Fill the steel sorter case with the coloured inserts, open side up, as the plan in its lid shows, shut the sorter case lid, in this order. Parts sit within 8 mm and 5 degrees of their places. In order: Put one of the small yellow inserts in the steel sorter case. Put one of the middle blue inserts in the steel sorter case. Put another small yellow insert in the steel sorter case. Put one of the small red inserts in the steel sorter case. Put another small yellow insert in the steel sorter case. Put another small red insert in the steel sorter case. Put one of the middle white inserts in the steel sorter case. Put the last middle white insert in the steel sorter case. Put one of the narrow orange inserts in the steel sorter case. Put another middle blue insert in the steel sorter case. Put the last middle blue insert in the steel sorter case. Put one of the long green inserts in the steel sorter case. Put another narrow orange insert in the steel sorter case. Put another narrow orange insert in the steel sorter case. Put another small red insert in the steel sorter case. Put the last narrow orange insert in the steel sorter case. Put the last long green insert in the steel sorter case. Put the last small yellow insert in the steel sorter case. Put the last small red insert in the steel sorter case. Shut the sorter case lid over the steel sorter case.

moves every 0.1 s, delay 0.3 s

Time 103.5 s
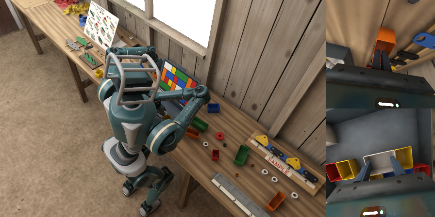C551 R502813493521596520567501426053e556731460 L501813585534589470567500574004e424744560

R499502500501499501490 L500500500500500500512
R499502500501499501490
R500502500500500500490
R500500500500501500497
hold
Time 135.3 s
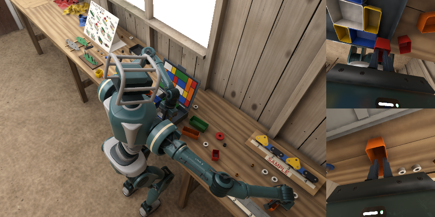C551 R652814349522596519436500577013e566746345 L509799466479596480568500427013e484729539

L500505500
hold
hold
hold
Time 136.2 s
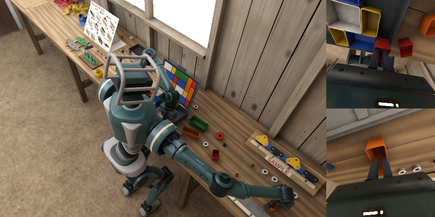C551 R652814349523596519436500577013e566746345 L509804466478596480568500426013e485732539

L500509500
hold
hold
L500500500500500500493
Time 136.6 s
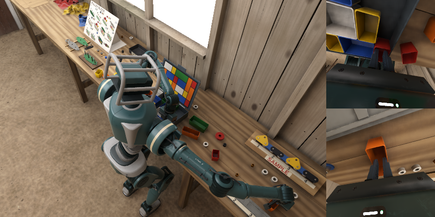C551 R652814349522596519436500577013e566746345 L508811466478596480568500426013e486736539

hold
hold
hold
hold
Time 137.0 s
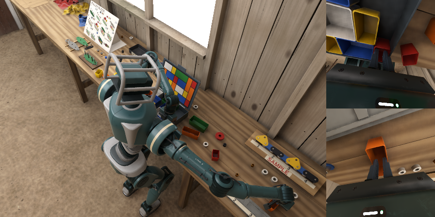C551 R652814349522596519436500577013e566746345 L508812465478596480568500426009e486736539

hold
R500489500 L503489502e498493501
R499475501500499500500 L505477506e494485503
R492461509500493500500 L502466518e483480511
R483455517500487500500 L497461530501500499500e472476517
R471462528500482499500 L489466542503500497500e460479524
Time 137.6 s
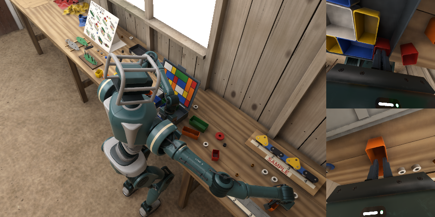C551 R652813349522596519436500577013e566746345 L509811466478596480568500426003e486735539

R462476538500478500500 L482476549504500496500e451486527
R457487544500475500500 L477483552504500496500e444491526
R456494546500473500500e484507489 L475487554504501496500e440495522
R455498546500471501500e488503492 L475489555504501496500e437499518
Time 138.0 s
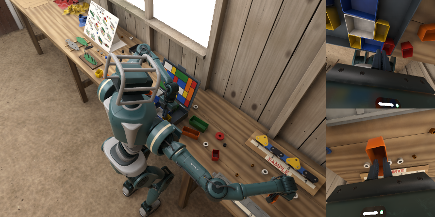C551 R645796357519595523424500565013e560750339 L507795478481597482568500427003e474726546

R454500546500469501500e492503495 L475490554505500496500e437502513
R454501546501467501500e496502498 L474491554505500495500e435506507
R454502546501466501500 L474491555505500495500e435510502
R454501545500466501500 L474491555505500496500e440513497
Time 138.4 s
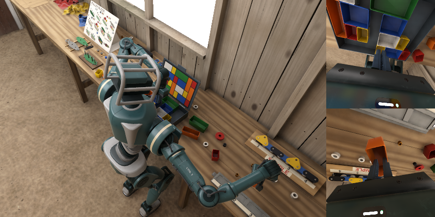C551 R626792376510596527405501530013e552754334 L497788502488598488568499426003e447723556

R455501544500466501500 L474491555505500497500e445515493
R456501543500466502500 L474491555504500497500e452515489
R456501543500465502500 L476491552504500497500
R457501541501466501500 L481493541503500498500
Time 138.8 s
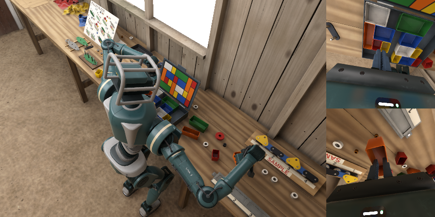C551 R606792396495596529402501480013e552754334 L485784525495600494568499426003e418728557

R458501540501466501500 L487496528502500499500
R458501540500466501500 L493498515
R457501542500466501500
R457500542500466501500e533474541
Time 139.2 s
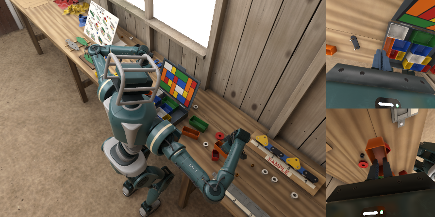C551 R587792415481596522425500434013e560749339 L474780547500600499568499426003e400734553

R458500541500467501500e532471549
R458500542500468501500
R458500543500468501500
R458500543501469501500
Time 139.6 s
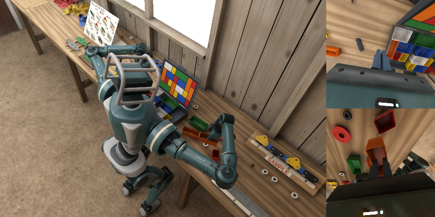C551 R568792433472596509468500405013e573739354 L472780550500600500568500426003e398735552

R458500544501470501500e512483576
R458501544500472500500e504486579
R458502544500474500500e496491578
R458505544501476501500e489497574 L500500500
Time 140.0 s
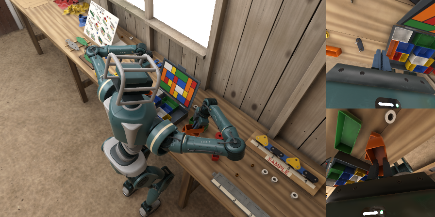C551 R550792451471596495517500401013e585729382 L472780550500600500568500426003e398735552

R461510541501479501500
R473515529500485501500
R485517517500492501500
R495511507501497500500
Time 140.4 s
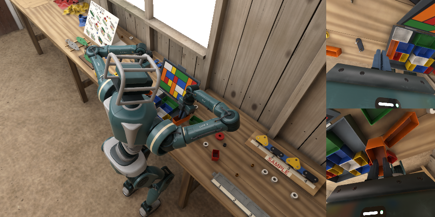C551 R531793470475596483555500416013e583724417 L472780550500600500568500426003e398735552

R499504502
R500500501
hold
hold
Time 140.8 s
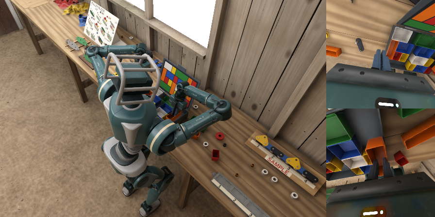C551 R523799479478595480567500426013e579728432 L472780550500600500568500426003e398735552

R500501501
R500503501
R500506501
R500508501
R500509500
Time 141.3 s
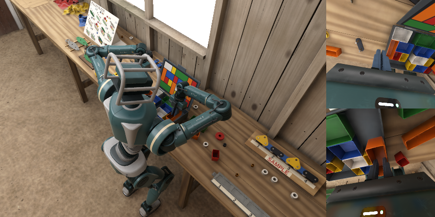C551 R523800479478596480567500426013e579728432 L472780550500600500568500426003e398735552

R500508500
R500505500
hold
hold
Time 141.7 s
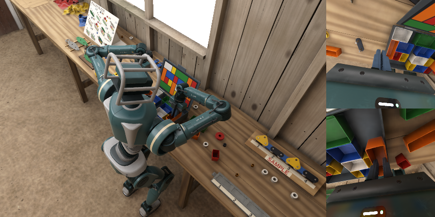C551 R523803479478595480567500426013e579730432 L472780550500600500568500426003e398735552

hold
R500508499
R499515499
R499518499
R500516500e499507504
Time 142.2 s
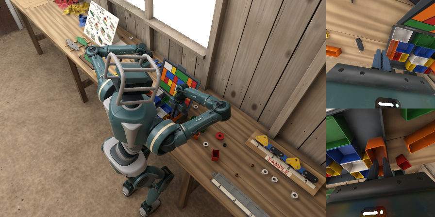C551 R523804479478595480567500426013e579731433 L472780550500600500568500426003e398735552

R500512500e499503503
R500508500
R500505500
hold
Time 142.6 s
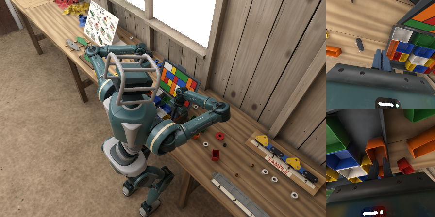C551 R523811479478595480567500426013e579734434 L472780550500600500568500426003e398735552

hold
R500499500500500500493
hold
hold
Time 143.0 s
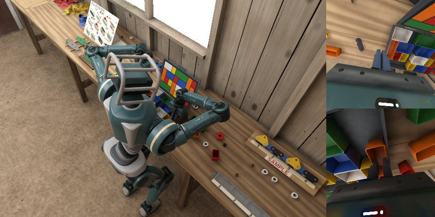C551 R523814479478595480567500426013e579735434 L472780550500600500568500426003e398735552

R500500500500500500504
hold
hold
hold
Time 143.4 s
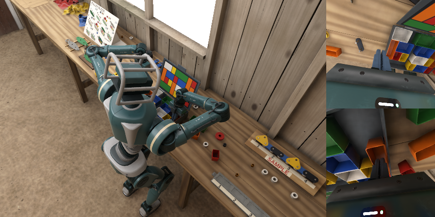C551 R523813479478595480567500426004e579735434 L472780550500600500568500426003e398735552

hold
R500486500 L508502491500502500500
R502471498 L517504479500505500500
R514461488501500499500 L528506466500510500500
R528458477503500497500 L536507457500513500500e546482512
R540465468504500496500e512477444 L539508452500515500500e555481510
R547475462504500495500 L539508451500517500500e560484507
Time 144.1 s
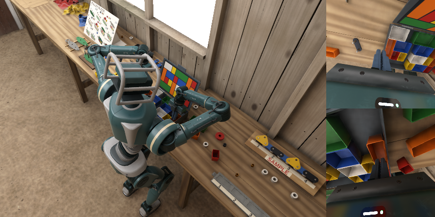C551 R523807479478596480567500426004e579732433 L476781546500600500565500424003e402733553

R550481459505499494500 L540509451499519500500e565487502
R551484459505499493500 L540509452499520500500e567490496
R551486459505500493500 L540508451499520499500e567494490
R552487459505500493500 L540508452500521499500e566497484
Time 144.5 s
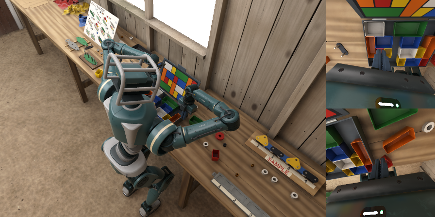C551 R539792466484598486567501426004e584723409 L493784526500600501546501411003e426726558

R552487458505500494500 L540509452500521499500e565501478
R550487460504500495500 L541509451499521499500e561502473
R540489468502500496500 L541508452499520499500
R528493477501499497500 L541508453500520500500
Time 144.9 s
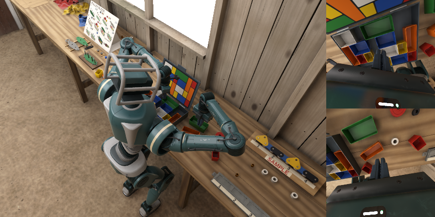C551 R562785448494600495567501426004e583726377 L511788505500600500516501401003e456723554

R516496488 L540510453500519500500
L540512452500518499500
L539517454499516499500
L536522459499514499500
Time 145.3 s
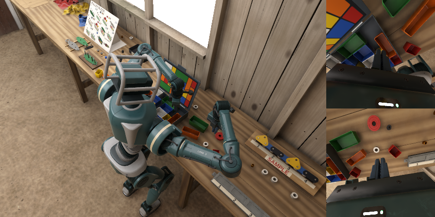C551 R579780434499600500568501427004e576733359 L529792483499600500485500401003e482725540

L525524472500510499500
L513522486500505499500
L505514496500502499500
hold
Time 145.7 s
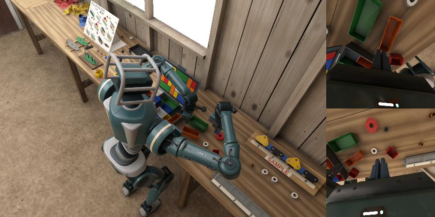C551 R581780433500600500568500427004e576734358 L545799463499600500461499408003e500732521

hold
hold
L501500501
L501500500
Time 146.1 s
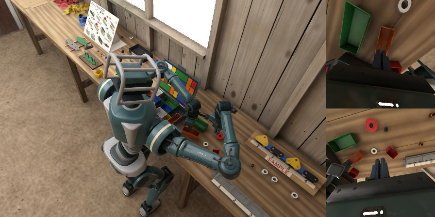C551 R581780433500600500568500427004e576733358 L549806459500600500456500410003e503736516

L503502496
L504504492500501500500
L503508494
L501512498
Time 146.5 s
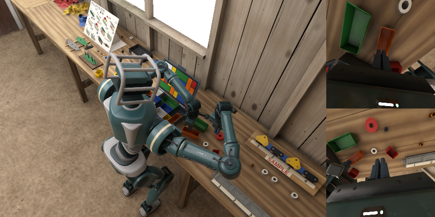C551 R581780433500600500568500427004e576733358 L549806459500600500457500410003e503736516

L500515500e501503498
L500515500e501503498
L500510500e501506499
L500505499500500500514e500504500
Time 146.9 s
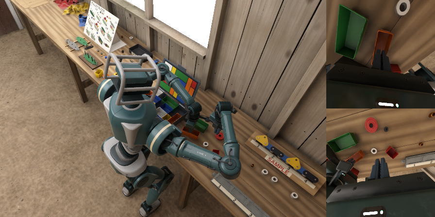C551 R581780433500600500568500427004e576733358 L550810457500600500456500410003e504738514

hold
L500500500
hold
hold
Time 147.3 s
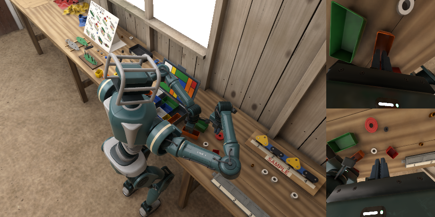C551 R581780433500600500568500427004e576734358 L550814457500600500456500410011e504740513

hold
L500489500
L499477501500499500500
L496463507500492500500
L492456515500483500500
L486462525500475500500
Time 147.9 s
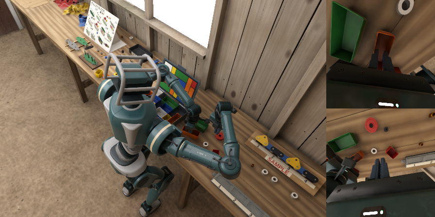C551 R581780433500600500568500427004e576734358 L550812457500600500456500410014e504739513

L481475533500470500500
L480487537500468501500
L479495537500468501500
L479499536500468500500e473490529
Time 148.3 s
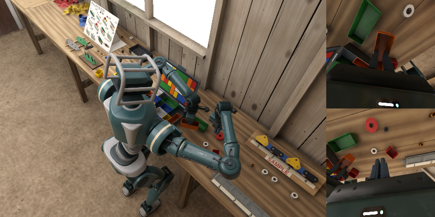C551 R581780433500600500568500427004e576734358 L547795463501600500478500402014e499729520

L479501537500468500500e471490527
L478505540500468500500
L478510539500470500500
L484515528500478501500
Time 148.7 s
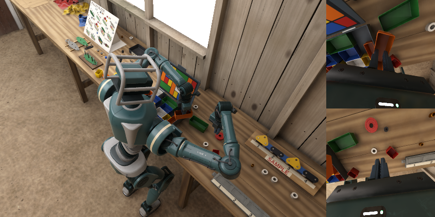C551 R581780433500600500568500427004e576734358 L537792479500600500527500404014e488724534

L491517515500488501500
L497511506500495500500
hold
L500500500
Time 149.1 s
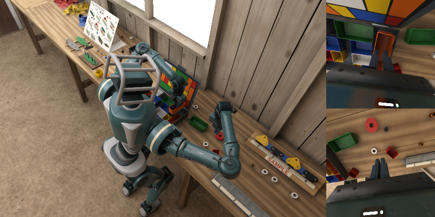C551 R581780433500600500568500427004e576734358 L528796495500600500565500424014e475724545

hold
hold
L501502500
L502505500500501500500
L502507500
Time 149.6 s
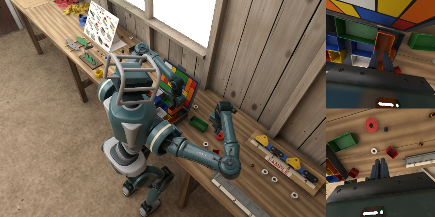C551 R581780433500600500568500427004e576734358 L527799497500600500568500427014e474725546

L501508500
L500509500
L499509500
hold
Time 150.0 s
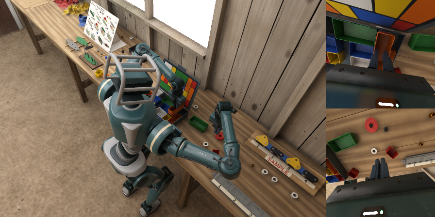C551 R581780433500600500568500427004e576734358 L528801497500600500567500426014e475726546

L500501500
hold
hold
L500508500
